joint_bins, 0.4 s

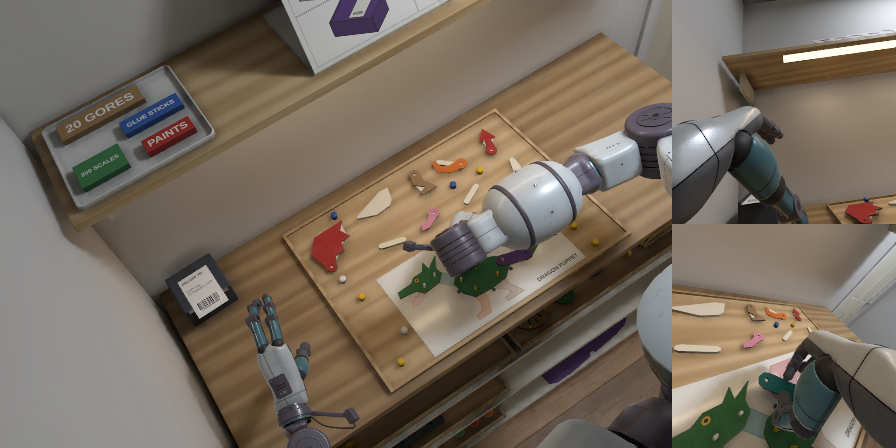R joints 71 38 -85 116 37 -115 135, 573 -146 49, 3 1 -100, 46 -89 1, 11, tips 24 35 133, 27 78 136, 9 55 82. L joints 5 32 0 112 -69 11 125, 661 268 170, 74 -54 -40, -52 -9 -85, 119, tips 22 14 152, 30 -130 154, 6 -130 154. Torso joints 556. Base. Camera 26 432 1402, 50 -27 -83, -65 -74 -16

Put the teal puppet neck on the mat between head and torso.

151 110 94 122 150 137 158 0 128 128 128 128 128 128 128 128 128 128 129 127 129 128 127 129 255 128 128 128 128 128 128 128 128 128 128 128 128 128
